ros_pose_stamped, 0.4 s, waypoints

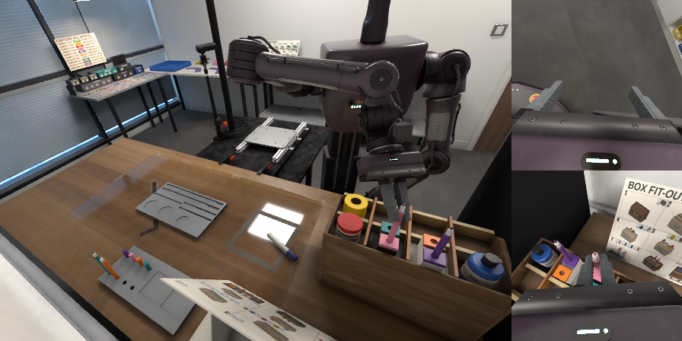R 572 -57 1207, 76 8 -64, 10 -99 0, 11. L 18 271 614, -20 66 -72, 71 61 36, 110. Base. Camera 906 -270 1576, -79 -13 -60, -9 99 -10
right_pose: {position: {x: 0.5718, y: -0.0567, z: 1.2074}, orientation: {x: -0.905, y: -0.046, z: -0.423, w: 0.021}}
right_gripper: {position: 0.0106}
left_pose: {position: {x: 0.0177, y: 0.2714, z: 0.6143}, orientation: {x: -0.333, y: -0.866, z: -0.294, w: 0.230}}
left_gripper: {position: 0.1100}
base: {forward: 0.0000, left: 0.0000, turn_left: 0.000}

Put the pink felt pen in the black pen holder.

right_pose: {position: {x: 0.5717, y: -0.0574, z: 1.1961}, orientation: {x: -0.905, y: -0.046, z: -0.423, w: 0.021}}
right_gripper: {position: 0.0000}
left_pose: {position: {x: 0.0177, y: 0.2706, z: 0.6140}, orientation: {x: -0.333, y: -0.866, z: -0.295, w: 0.230}}
base: {forward: -0.0002, left: 0.0001, turn_left: 0.000}
